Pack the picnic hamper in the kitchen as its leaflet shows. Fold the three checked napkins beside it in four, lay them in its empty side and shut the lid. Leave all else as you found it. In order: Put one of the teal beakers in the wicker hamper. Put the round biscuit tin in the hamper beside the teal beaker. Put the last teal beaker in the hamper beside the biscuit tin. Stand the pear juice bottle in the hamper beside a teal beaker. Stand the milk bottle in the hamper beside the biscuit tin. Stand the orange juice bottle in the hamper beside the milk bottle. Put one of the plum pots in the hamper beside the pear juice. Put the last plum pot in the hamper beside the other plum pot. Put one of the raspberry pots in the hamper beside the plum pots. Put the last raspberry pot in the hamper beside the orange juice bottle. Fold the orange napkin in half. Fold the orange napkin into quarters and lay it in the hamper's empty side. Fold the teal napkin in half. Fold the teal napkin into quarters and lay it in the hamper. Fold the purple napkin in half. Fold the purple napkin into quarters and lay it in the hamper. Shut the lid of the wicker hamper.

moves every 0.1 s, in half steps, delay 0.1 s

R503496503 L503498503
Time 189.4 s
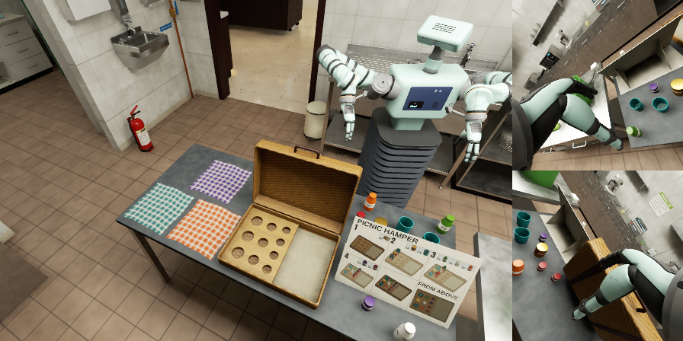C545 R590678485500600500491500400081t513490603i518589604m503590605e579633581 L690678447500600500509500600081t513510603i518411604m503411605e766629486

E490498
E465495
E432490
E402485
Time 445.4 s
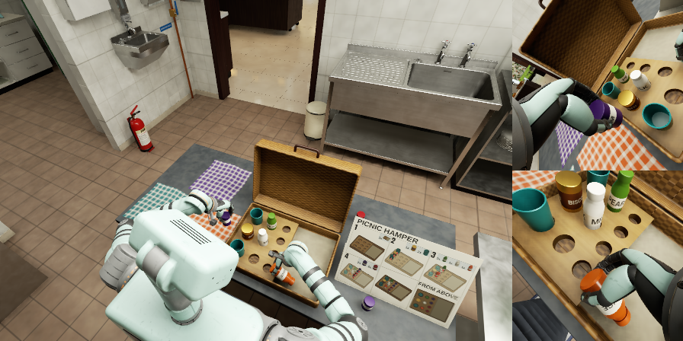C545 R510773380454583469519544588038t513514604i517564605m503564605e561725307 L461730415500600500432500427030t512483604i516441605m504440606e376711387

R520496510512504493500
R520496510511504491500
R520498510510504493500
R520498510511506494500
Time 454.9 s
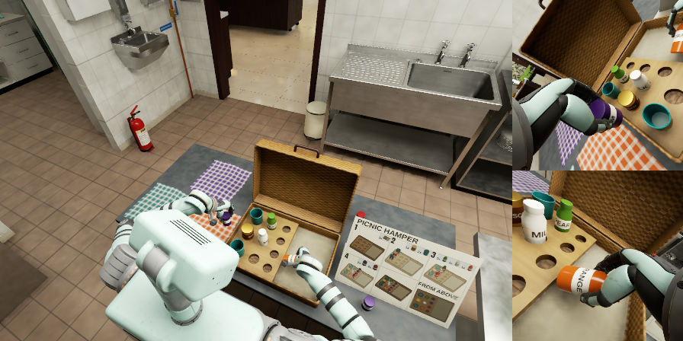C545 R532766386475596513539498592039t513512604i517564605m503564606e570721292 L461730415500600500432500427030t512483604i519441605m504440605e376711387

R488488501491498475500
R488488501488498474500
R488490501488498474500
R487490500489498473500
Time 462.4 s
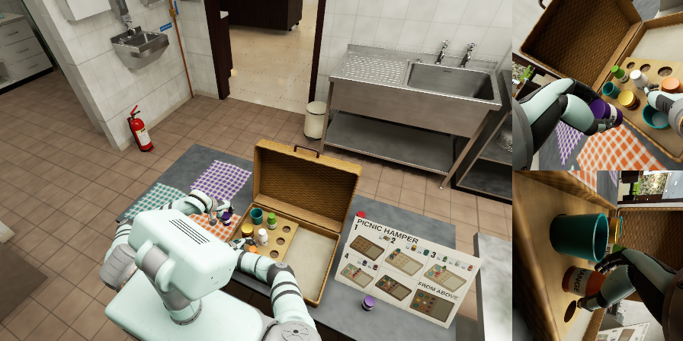C545 R485770396565575484524499597058t513504605i518574606m503575606e512713343 L460730415500600500432500427030t513483604i519441605m504440605e376711387

hold
R497482500i500501500
R493462500e500482513
R486446501e500466523
R484434502e502454529
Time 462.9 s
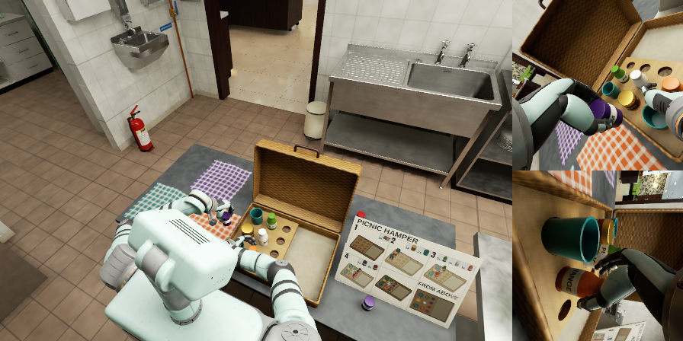C545 R484765396565575485524499597059t513503605i518575606m503575606e513712344 L461730415500600500432500427030t513483604i519441605m504440605e376711387

R496432498501500504500e519450531
R510440490502500509500e539448528
R531452481502498516500e566454520
R549460475503498523500e592468505
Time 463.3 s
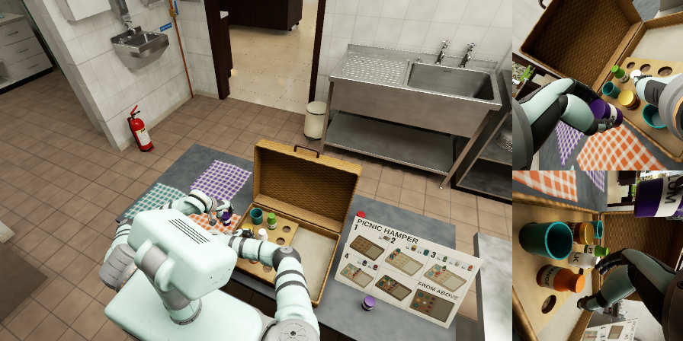C545 R484752396561578486523499597059t513503605i518575606m503575606e518701350 L460730415500600500432500427030t513483604i519441605m504440605e376711387

R561464471504500525500
R562466470504500525500
R564474468504498525500
R564480468503498523500
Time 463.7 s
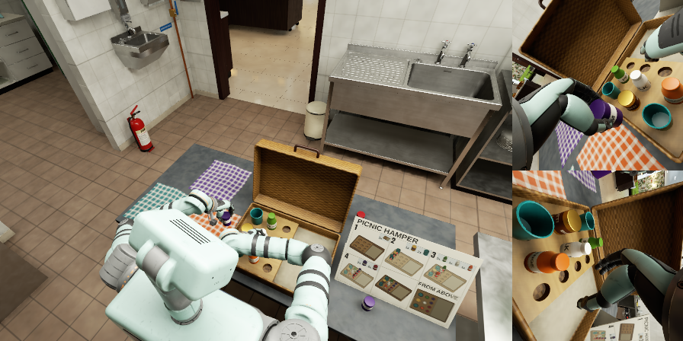C545 R496745390545589491521500598059t513503605i518575606m503575606e540696349 L461730415500600500432500427030t513483604i519441605m504440605e376711387

R567488469503500520500
R570498466503500518500
R572504465502498516500e578516428
R573504467501498514500
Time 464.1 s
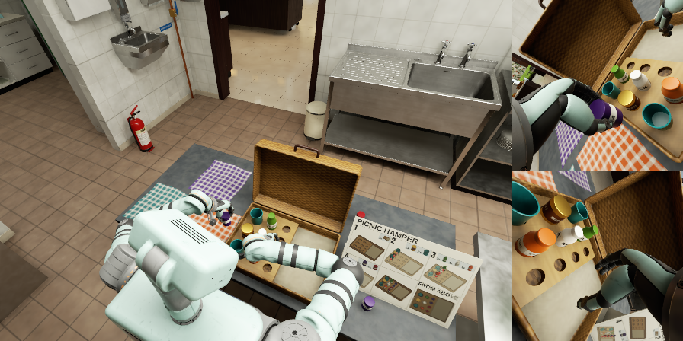C545 R511743383530595494519500598059t513503605i518575606m503575606e560696337 L460730415500600500432500427030t513483604i519441605m504440605e376711387

R571504468503500513500
R568504468504500515500
R568504468502498516500
R570504466504498515500
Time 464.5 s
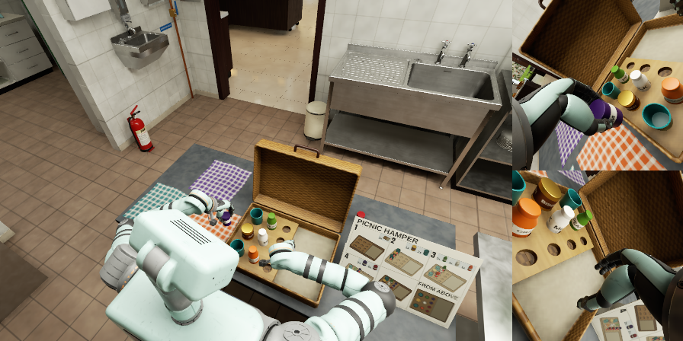C545 R526745377519598496518500598059t513503605i518575606m503575606e576696319 L461730415500600500432500427030t513483604i519441605m504440605e376711387

R570504466504500515500
R570504466502500516500
R570504469502498516500
R570504469503498513500 L502498499
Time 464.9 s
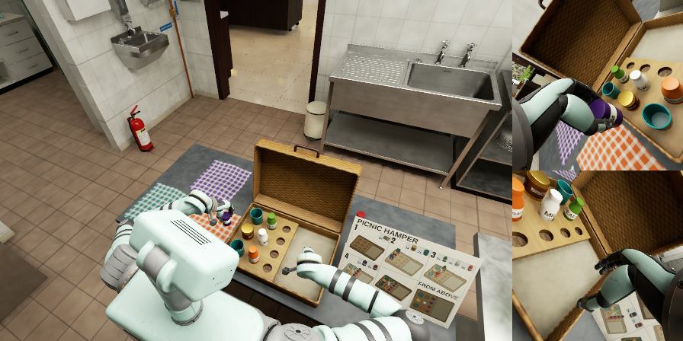C545 R541746370507600498517501599059t513503605i518575606m503575606e587690299 L461730415500600500432500427030t513483604i519441605m504440605e376711387

R567506469503500510500e518454431 L514498502
R567508469502500509500e511458439 L529500505
R568508470e506466445 L545504509
R566508472e503470455 L557504512
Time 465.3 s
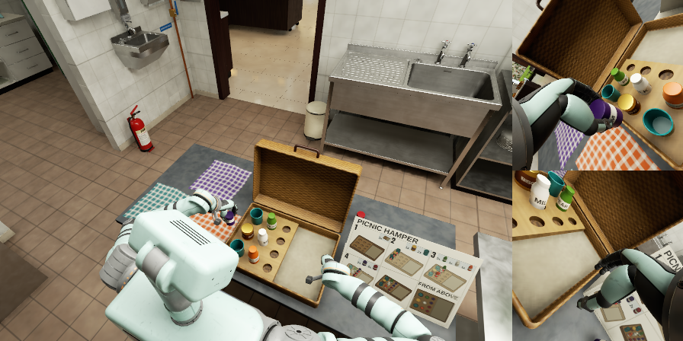C545 R555748364501600500516500599059t513503605i518575606m503575606e591681282 L464730416500600500432500427030t513483604i519441605m504440605e379712389

R566510472e501472462 L561504514503500500500
R566510472e500470464 L563506513
R568508470 L563504513
R566508472 L561504514
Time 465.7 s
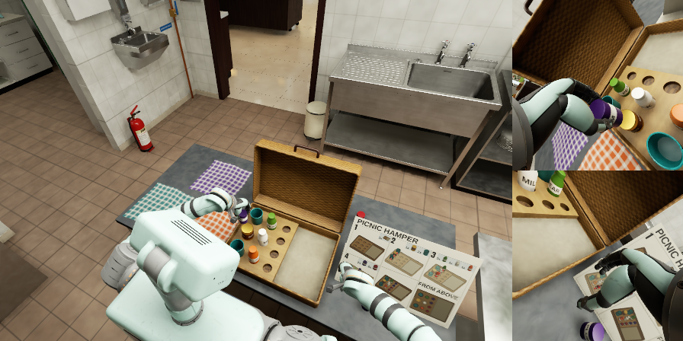C545 R570751358500600500516500599059t513503605i518575606m503575606e591674273 L478732419499600500432500427030t513483604i519441605m504440605e393714392

R565508470 L561504514503502500500
R565510470 L561504514
R565510473 L563504513
R562510473 L561504514t505467487i498522492
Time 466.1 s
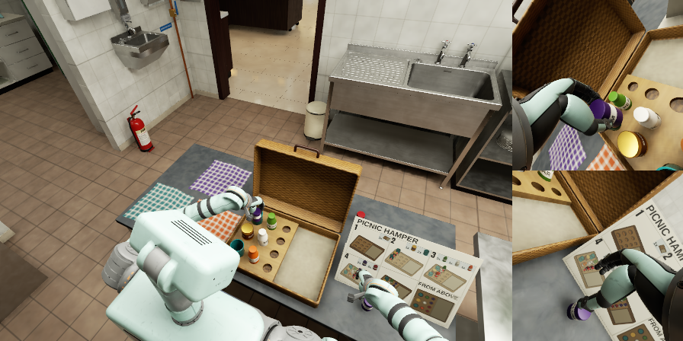C545 R587754351500600500516500599059t513503605i518575606m503575606e590669268 L494734423498600501431500427030t513483604i519441605m504440605e407714395

R553520477 L561506514
R538530484 L561506514502500499500
R520538490 L559506515
R506540495 L557508515
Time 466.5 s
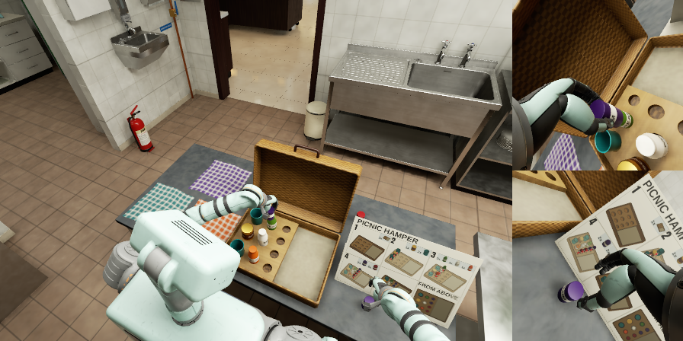C545 R597759347500600500516500599059t513503605i518575606m503575606e590668267 L506736426498600501431499428030t515483604i518441605m504440605e420711395

R498532497 L551518514t502467487i499520493
R496520498 L543528513
R496508501 L534540512
L530550512
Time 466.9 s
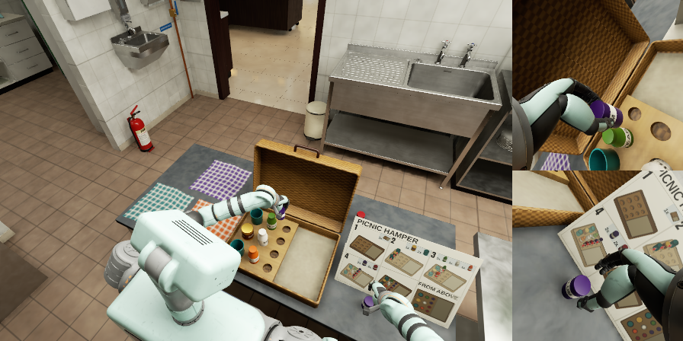C545 R599767346500600500516500599059t513503605i518575606m503575606e591674269 L520742430498600501431500428029t516483604i516441605m504440606e432709394

R496496498 L523554510t500467487
L519554508
L512558506502500499500
L505558504
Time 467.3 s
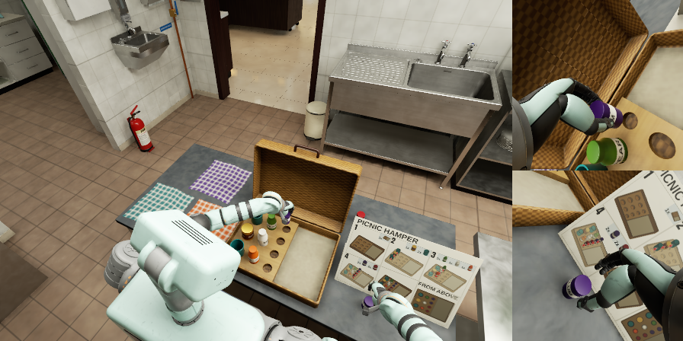C545 R598767346500600500516500599059t513503605i518575606m503575606e590674269 L525753432498600501431500428029t515483604i516441605m504440606e439709391

L500552500
L496544498
L494530499502500499500
L494518499t500467487
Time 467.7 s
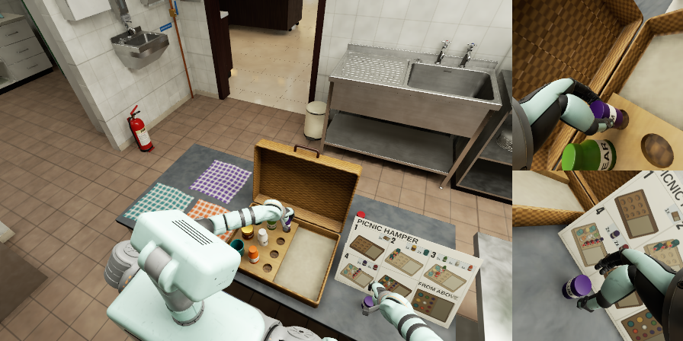C545 R598767346500600500516500599059t513503605i518575606m503575606e590674269 L526767432498600502431500428029t514483604i516441605m504440606e442711387

L496508498
hold
hold
hold
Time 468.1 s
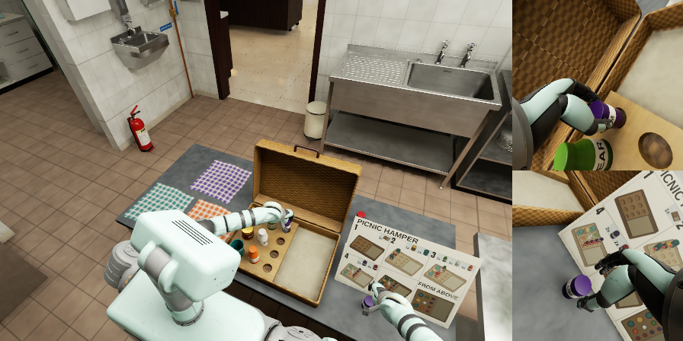C545 R598767346500600500516500599059t513503605i518575606m503575606e590674269 L526769432498600502431501428029t513482604i516441605m504440606e442712386

hold
R496496501
R493496500
R493496500 L496496498
hold
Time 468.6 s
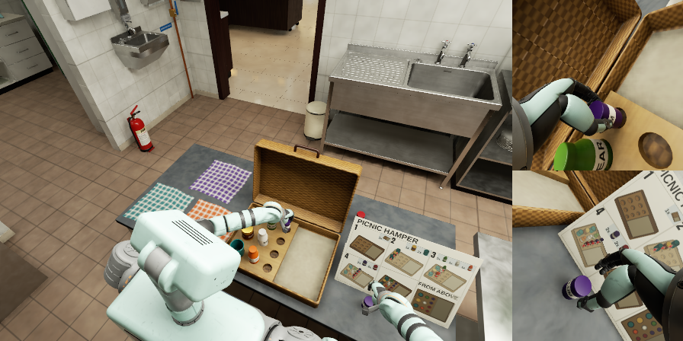C545 R598767347500600500516500599059t513503605i518575606m503575606e590674269 L526769432498600502431501428030t513482604i516441605m504440606e442712386

hold
R497500500 L500496500
R497506500 L503498498t501468488m500514495
R497512500
